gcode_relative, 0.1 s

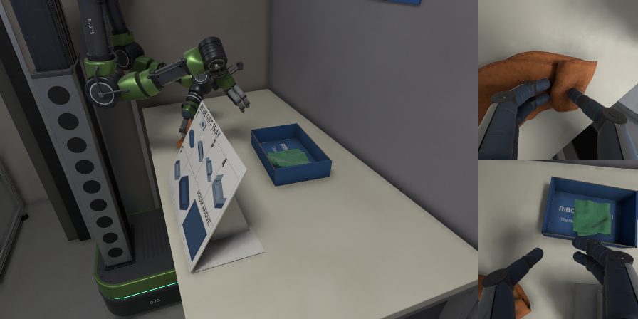R 462 -224 201, 50 0 -87, 16 -98 9, 42, tips 0 -30 145, 12 29 147, -12 29 146. L 283 -89 29, -21 -20 -96, -68 -68 28, 25, tips 0 22 145, 12 -21 146, -12 -20 146. Base. Camera 156 -1223 625, 24 81 -53, 95 -30 -4

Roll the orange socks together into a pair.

T1 G91 G1 X0.0 Y0.0 Z0.0 A0.0 B0.0 C0.0 S42.9
T2 G91 G1 X0.7 Y0.6 Z-0.9 A2.9 B-2.4 C0.0 S25.1
